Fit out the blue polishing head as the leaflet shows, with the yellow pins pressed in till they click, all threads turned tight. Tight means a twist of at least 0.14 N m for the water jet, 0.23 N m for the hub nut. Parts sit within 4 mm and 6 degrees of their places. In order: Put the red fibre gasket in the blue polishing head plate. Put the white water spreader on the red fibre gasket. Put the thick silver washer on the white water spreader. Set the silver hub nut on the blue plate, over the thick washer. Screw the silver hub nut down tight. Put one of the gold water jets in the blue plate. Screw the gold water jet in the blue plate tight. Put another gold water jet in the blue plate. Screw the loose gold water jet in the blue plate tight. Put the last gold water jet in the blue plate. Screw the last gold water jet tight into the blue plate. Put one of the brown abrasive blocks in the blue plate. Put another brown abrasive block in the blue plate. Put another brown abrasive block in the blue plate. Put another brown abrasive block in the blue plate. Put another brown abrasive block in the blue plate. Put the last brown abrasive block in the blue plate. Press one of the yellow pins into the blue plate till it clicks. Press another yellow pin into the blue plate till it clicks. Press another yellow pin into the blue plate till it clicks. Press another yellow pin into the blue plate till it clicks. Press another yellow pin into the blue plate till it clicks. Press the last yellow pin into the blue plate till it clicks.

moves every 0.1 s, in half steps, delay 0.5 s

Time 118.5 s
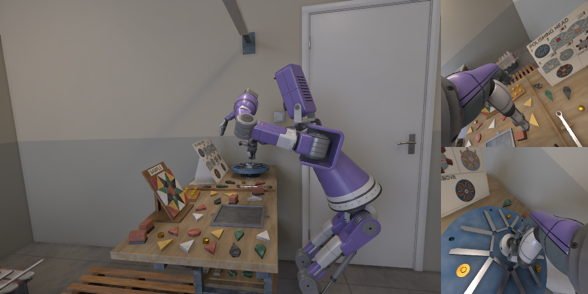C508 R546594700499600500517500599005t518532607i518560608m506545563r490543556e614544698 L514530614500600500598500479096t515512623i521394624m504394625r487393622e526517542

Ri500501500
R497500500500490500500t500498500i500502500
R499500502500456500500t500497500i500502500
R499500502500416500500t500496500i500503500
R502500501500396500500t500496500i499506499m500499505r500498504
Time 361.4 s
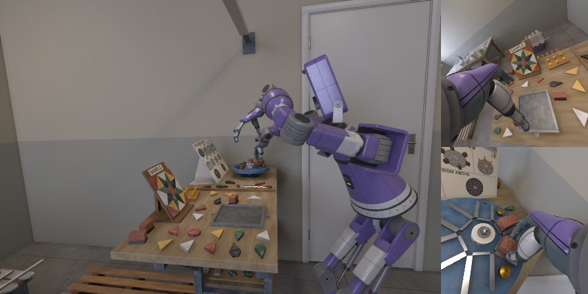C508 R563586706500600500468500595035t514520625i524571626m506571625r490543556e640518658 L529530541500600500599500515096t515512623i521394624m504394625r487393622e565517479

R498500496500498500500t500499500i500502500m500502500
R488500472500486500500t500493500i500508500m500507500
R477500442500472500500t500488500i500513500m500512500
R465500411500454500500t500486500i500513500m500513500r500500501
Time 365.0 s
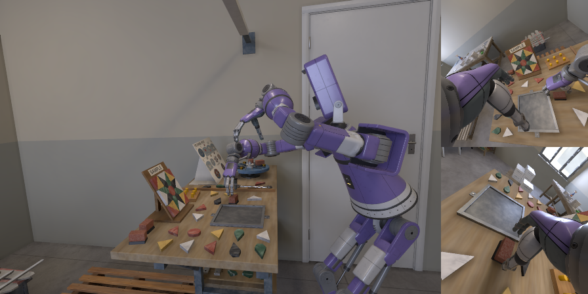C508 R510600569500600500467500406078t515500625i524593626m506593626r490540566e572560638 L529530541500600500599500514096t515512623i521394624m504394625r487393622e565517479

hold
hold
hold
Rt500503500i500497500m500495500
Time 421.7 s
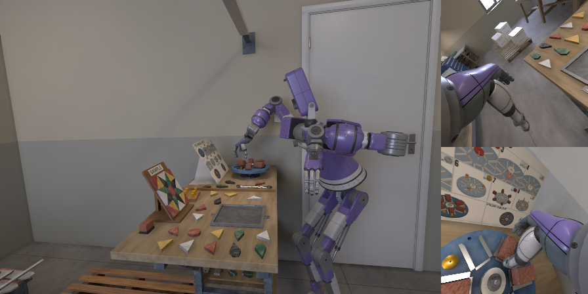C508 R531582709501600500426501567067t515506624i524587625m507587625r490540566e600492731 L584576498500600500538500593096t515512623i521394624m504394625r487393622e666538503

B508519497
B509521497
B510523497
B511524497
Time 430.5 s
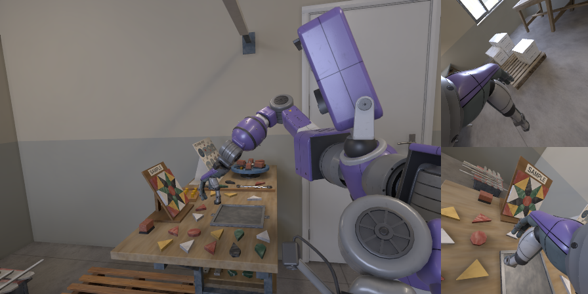C508 R479586501500600500420500559055t515511624i524581625m507581625r490540566e557501517 L518576288500600500553500585096t515512623i521394624m504394625r487393622e600538279

R378524507499480502500i500501500
R380524514500486503500
R386524515500490503500
R402522514500492503500
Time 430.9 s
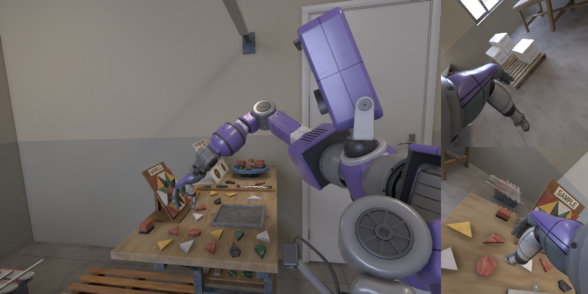C508 R453590498501600500407501537050t515515625i524579625m507579625r490540566e539506510 L518576288500600500553500585096t515512623i521394624m504394625r487393622e600538279

R425516513500494503500
R448512508500494503500
R470506504
hold
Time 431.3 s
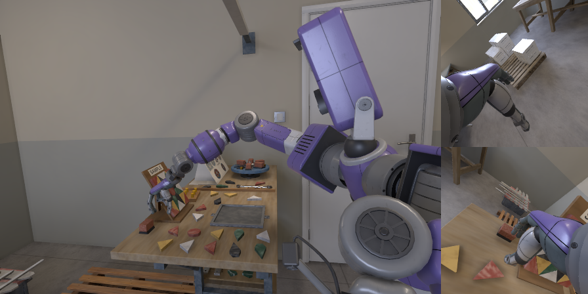C508 R429595500501600500404501527052t515513625i524580625m507580625r490540566e521518500 L518576288500600500553500585096t515512623i521394624m504394625r487393622e600538279

hold
hold
R500516500500502500500
R498532499500504500500
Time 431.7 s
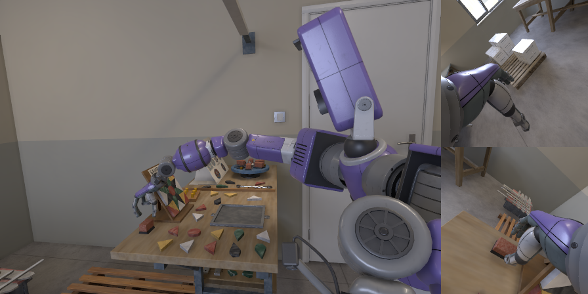C508 R417598502501600500403501523052t515513625i524580625m507580625r490540566e513531492 L518576288500600500553500585096t515512623i521394624m504394625r487393622e600538279

R498540499500504500500
R500538500
R500534500
R500530500
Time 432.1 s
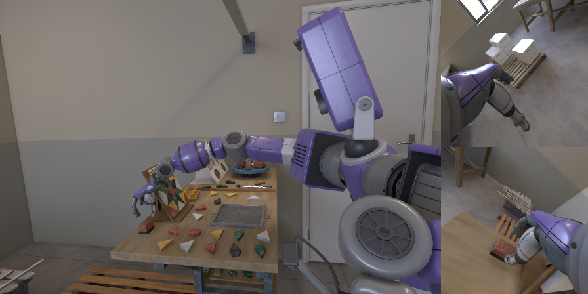C508 R417599502500600500403500523052t515513625i524580625m507580625r490540566e513532492 L518576288500600500553500585096t515512623i521394624m504394625r487393622e600538279

R498518499
hold
hold
hold
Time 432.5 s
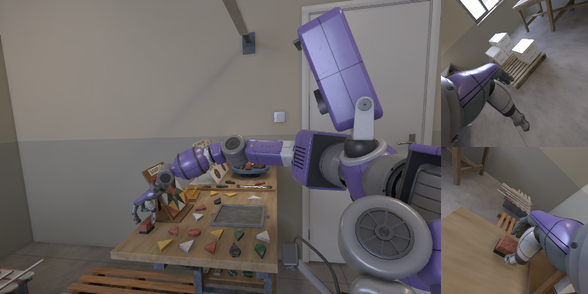C508 R417607502500600500403500525052t515513625i524580625m507580625r490540566e512537490 L518576288500600500553500585096t515512623i521394624m504394625r487393622e600538279

Rt500505500i500495500m500495500
hold
Rt500505500i500495500m500495500
Rt500504500i500495500m500495500
Rt500504500i500495500m500495500
Rt500504500i500495500m500495500
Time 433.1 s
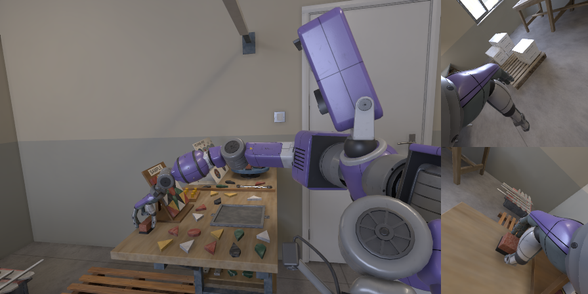C508 R417609502500600500403500525052t515513625i524580625m507580625r490540566e511538489 L518576288500600500553500585096t515512623i521394624m504394625r487393622e600538279

Rt500505500i500495500m500495500
Rt500505500i500495500m500495500
Rt500499500i500495500m500495500
Rt500505499i500498500m500498499
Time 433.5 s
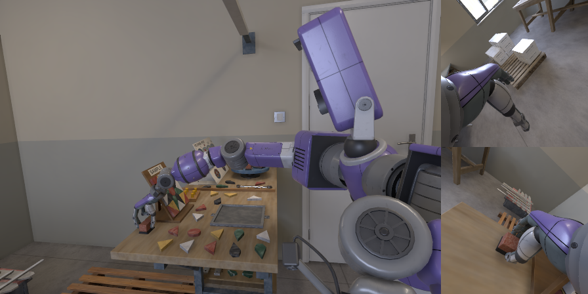C508 R417609502500600500403500525039t515519625i524573625m507573625r490540566e511538489 L518576288500600500553500585096t515512623i521394624m504394625r487393622e600538279

Rt501514497i499496499m499495498r500500497
Rt502523494i499493498m499493497
Rt502523493i499491497m499491496r500500497
Rt502523494i499489497m500489496r500500497
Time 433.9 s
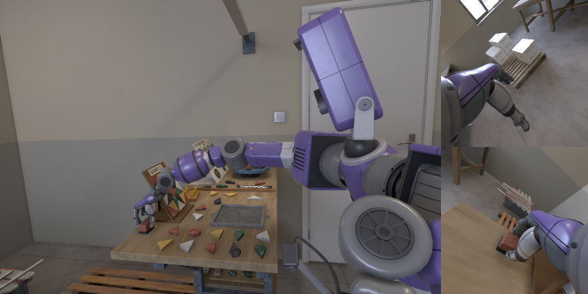C508 R417609502500600500403500525030t515522625i524568626m507568626r490540566e511538489 L518576288500600500553500585096t515512623i521394624m504394625r487393622e600538279

Rr500500497
Rt501522494i498488497r500500497
Rr500501497
R500486500
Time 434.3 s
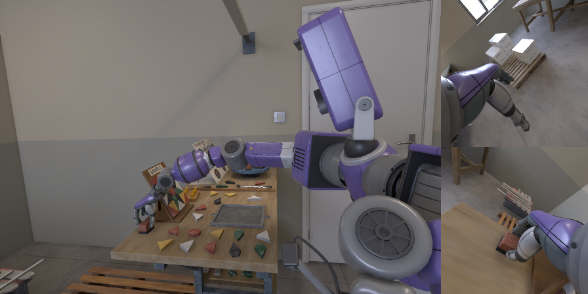C508 R417609502500600500403500525028t515524624i524567626m506567625r490540564e511538489 L518576288500600500553500585096t515512623i521394624m504394625r487393622e600538279

R500460500r500501497
R508432499500502500500
R525418496500506500500
R552424495500510500500r500501499
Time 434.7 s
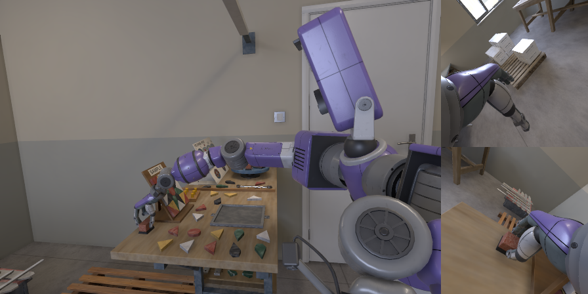C508 R417609502500600500403500525028t515524624i524567625m507567625r490540560e511538489 L518576288500600500553500585096t515512623i521394624m504394625r487393622e600538279

R581446493500516500500
R602460491500520500500e571396538
R617464490498522499500e577402533
R623464489500524497500e583420532
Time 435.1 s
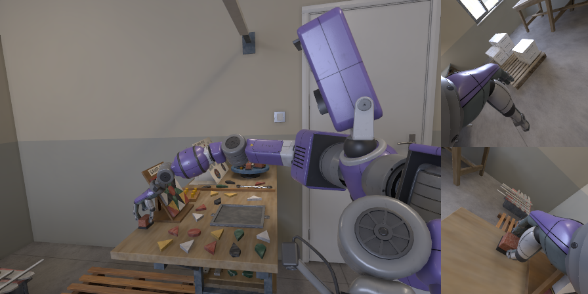C508 R418600502500600500403500526028t515525624i523567626m507567625r490541557e515528493 L518576288500600500553500585096t515512623i521394624m504394625r487393622e600538279

R626462488500524497500e587436532
R626462488500524497500
R626462488500524497500
R617464490501524498500
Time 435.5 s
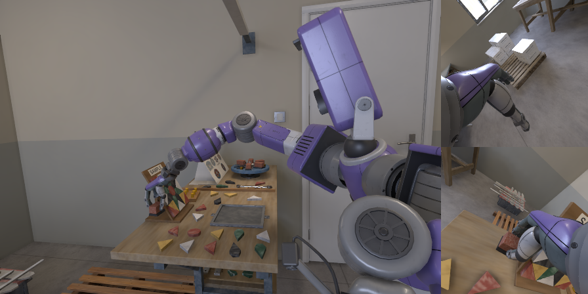C508 R435588500499600500407499537028t515525624i523567626m507567625r490542556e529507502 L518576288500600500553500585096t515512623i521394624m504394625r487393622e600538279

R607466490501522498500e577464508
R592470491500518497500e567466498
R568478494501514496500
R544486497501510496500
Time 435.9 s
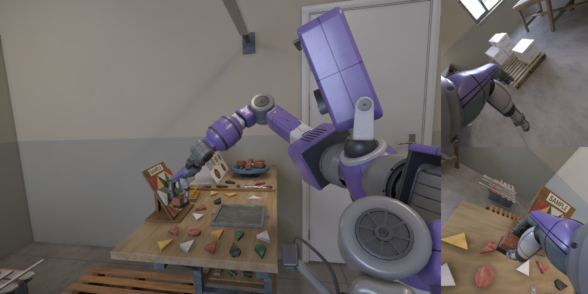C508 R462581498499600500415499553028t515525624i523567626m507567625r490542556e548496509 L518576288500600500553500585096t515512623i521394624m504394625r487393622e600538279

R522492501
R506498502
hold
hold
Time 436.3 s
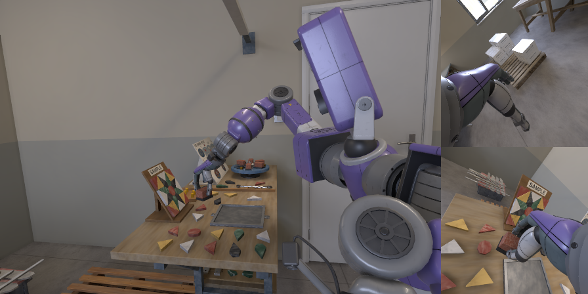C508 R483574496498600499423499564028t515525624i523567626m507567625r490542556e563489511 L518576288500600500553500585096t515512623i521394624m504394625r487393622e600538279

hold
B499498500
B498495500
B497491500
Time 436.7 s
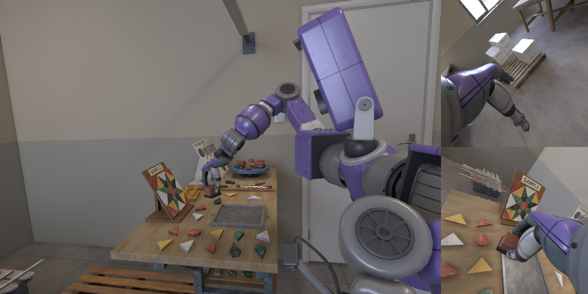C508 R487573496500600500425500567028t515525624i523567626m507567625r490542556e565488510 L518576288500600500553500585096t515512623i521394624m504394625r487393622e600538279

B496488500
B495485500
B494482500
B492479500
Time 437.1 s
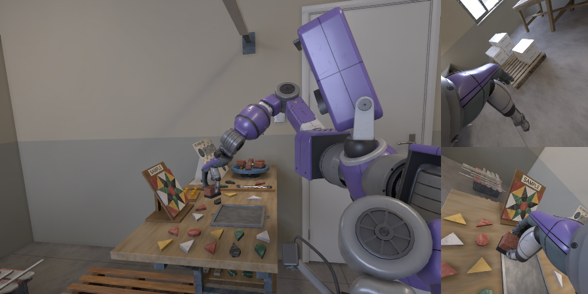C508 R487573496500600500425500567028t515525624i523567626m507567625r490542556e565488511 L518577288500600500553500585096t515512623i521394624m504394625r487393622e600538280

B491477500
B490474500
B490471500
B489469500
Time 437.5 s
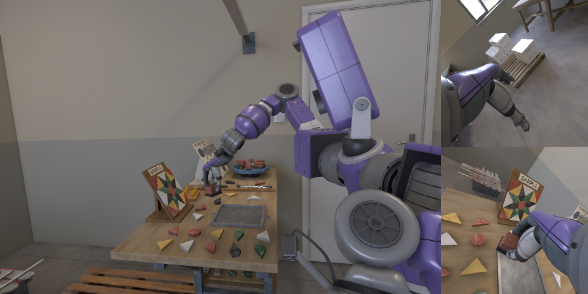C508 R488573502500600500425500567028t515525624i523567626m507567625r490542556e566488517 L519576294500600500553500585096t515512623i521394624m504394625r487393622e602538286

B488467500
B488466500
B487464500
B487463500
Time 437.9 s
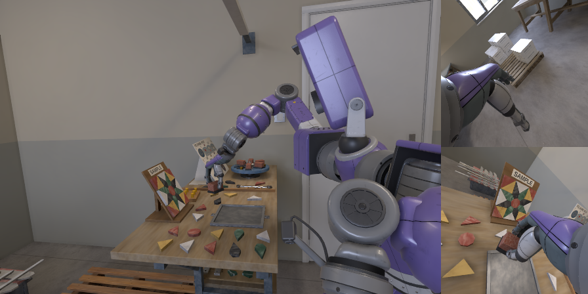C508 R490573512500600500425500567028t515525624i523567626m507567625r490542556e568488528 L521576304500600500553500585096t515512623i521394624m504394625r487393622e604538297

B486461500
B486460500
B485460500
B485459500
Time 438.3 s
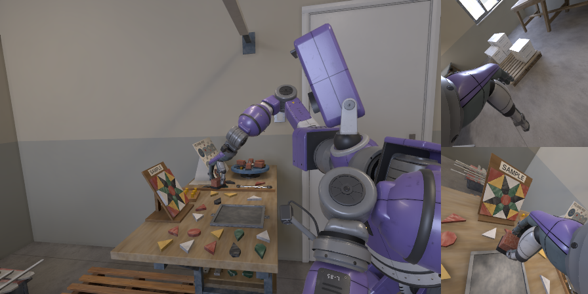C508 R493573527500600500425500567028t515525624i523567626m507567625r490542556e571488543 L524576319500600500553500585096t515512623i521394624m504394625r487393622e607538312

B485459500
B486459500
B486460500
B485460500
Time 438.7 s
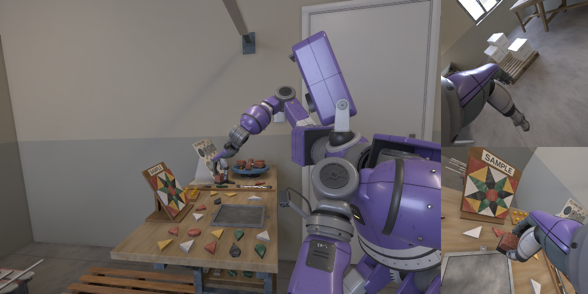C508 R497573544500600500425500567028t515525624i523567626m507567625r490542556e575488561 L528576336500600500553500585096t515512623i521394624m504394625r487393622e610538330

B486461500
B486462500
B487465500
B488466500
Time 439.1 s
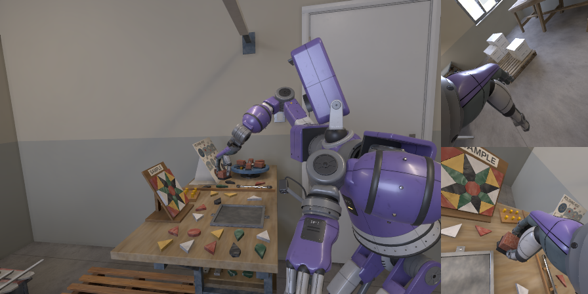C508 R500573562500600500425500567028t515525624i523567626m507567625r490542556e578488579 L531576354500600500553500585096t515512623i521394624m504394625r487393622e614538348

B489467500
B489469500
B490472500
B491475500
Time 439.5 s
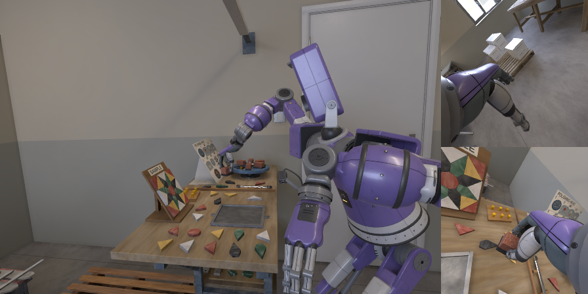C508 R504573579500600500425500567028t515525624i523567626m507567625r490542556e582488595 L535576371500600500553500585096t515512623i521394624m504394625r487393622e618538364

B491477500
B492480500
B494482500
B495486500
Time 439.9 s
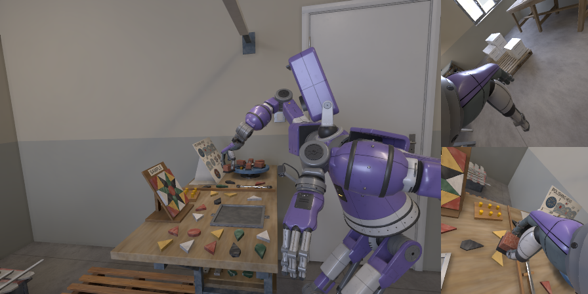C508 R506573593500600500425500567028t515525624i523567626m507567625r490542556e584488609 L538576385500600500553500585096t515512623i521394624m504394625r487393622e620538378

B496489500
B497492500
B498495500
hold
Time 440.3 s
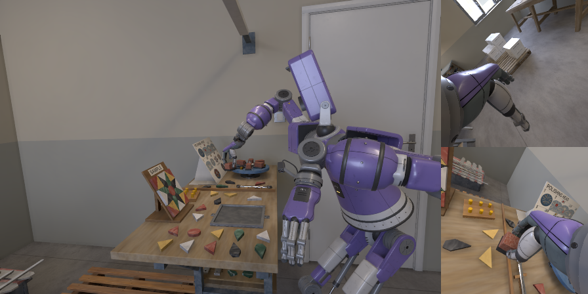C508 R509573603500600500425500567028t515525624i523567626m507567625r490542556e586488618 L540576395500600500553500585096t515512623i521394624m504394625r487393622e622538387

hold
hold
hold
hold
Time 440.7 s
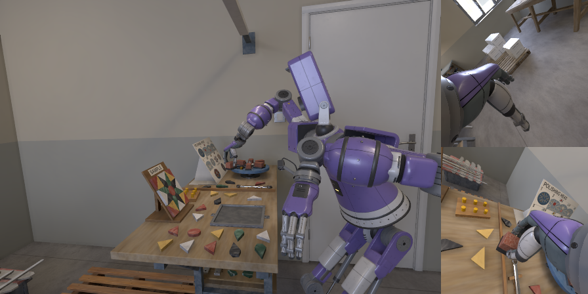C508 R510573607500600500425500567028t515525624i523567626m507567625r490542556e587488622 L541576399500600500553500585096t515512623i521394624m504394625r487393622e623538391

R500502527500504500500
R502504556500510500500
R502508587500516500500
R501508606502520501500
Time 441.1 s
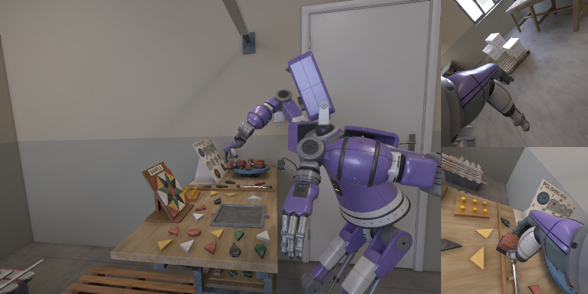C508 R510573607500600500425500567028t515525624i523567626m507567625r490542556e587488622 L541576399500600500553500585096t515512623i521394624m504394625r487393622e623538391

R501510620502522501500e515514513
R502510622500522500500e506514512
R504510620500522500500e501518513
R502510622502524501500
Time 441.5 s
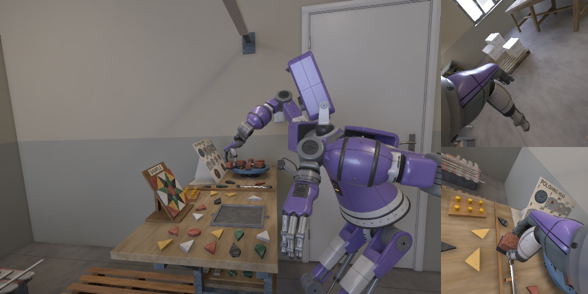C508 R510574615500600500429500570028t515525624i523567626m507567625r490542556e590490624 L541576399500600500553500585096t515512623i521394624m504394625r487393622e623538391

R502508622503524500500t503522494i499488496r500501500
R501504620503522500500
R502504622500522500500
R502504619500522500500
